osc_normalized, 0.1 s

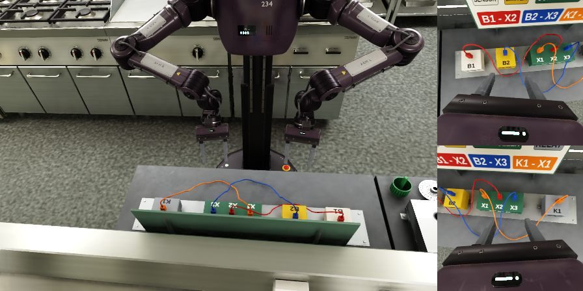R 497 -126 212, 53 9 -85, 17 -99 0, 64. L 498 155 214, 52 -9 -85, -17 -98 0, 66. Base. Camera 1214 38 1074, -67 -14 -73, -12 99 -8

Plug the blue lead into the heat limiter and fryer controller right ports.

done
